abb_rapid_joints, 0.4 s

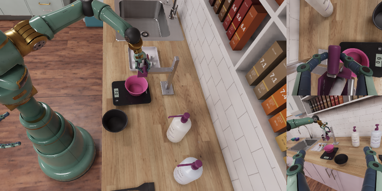R joints 24 29 10 134 99 -75 82, 318 -91 407, 30 95 -8, 93 -31 -18, 83, tips 0 -50 96, 0 49 97. L joints -23 97 20 92 -85 56 -134, 405 442 271, 50 -2 -87, -65 -67 -36, 14, tips 0 12 96, 0 -13 97. Torso joints 555. Camera 713 -43 961, -28 46 -84, 77 63 9
T_ROB_R: MoveAbsJ [24.2,28.6,9.6,134.0,98.6,-74.7,82.2], vmax, fine, tool0;
T_ROB_R: g_MoveTo 83.2;
T_ROB_R: Set_thumb [0.0,-49.5,96.4];
T_ROB_R: Set_index [0.0,49.0,96.9];
T_ROB_L: MoveAbsJ [-23.4,96.9,20.3,91.8,-84.9,55.5,-134.0], vmax, fine, tool0;
T_ROB_L: g_MoveTo 14.3;
T_ROB_L: Set_thumb [0.0,12.4,96.4];
T_ROB_L: Set_index [0.0,-12.8,96.7];
Set_torso [555.3];

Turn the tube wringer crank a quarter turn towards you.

T_ROB_R: MoveAbsJ [24.2,28.6,9.5,134.0,98.6,-74.6,82.2], vmax, fine, tool0;
T_ROB_L: MoveAbsJ [-19.1,91.5,20.2,96.6,-93.8,57.8,-130.5], vmax, fine, tool0;
T_ROB_L: g_MoveTo 13.3;
T_ROB_L: Set_thumb [0.0,12.4,95.5];
T_ROB_L: Set_index [0.0,-11.8,95.7];
